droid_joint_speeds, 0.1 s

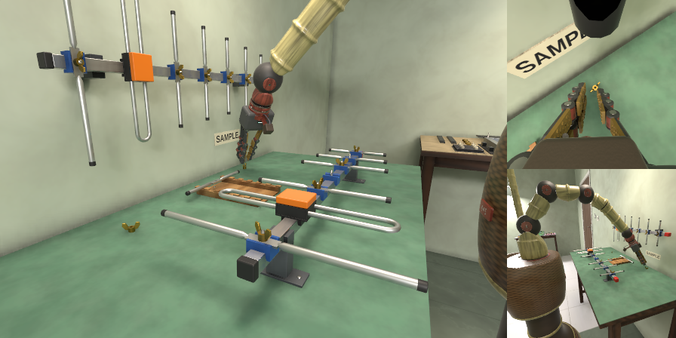R joints 6 36 46 54 -43 23 69, 819 -155 56, 40 -31 -86, -62 -78 -1, 20. Torso joints 266. Base. Camera 428 668 246, 39 -88 -26, -92 -40 0

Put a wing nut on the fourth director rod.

[0.03, 0.14, -0.06, -0.09, 0.03, -0.01, -0.05, 0.85, 0.000, 0.000, 0.000, 0.00]
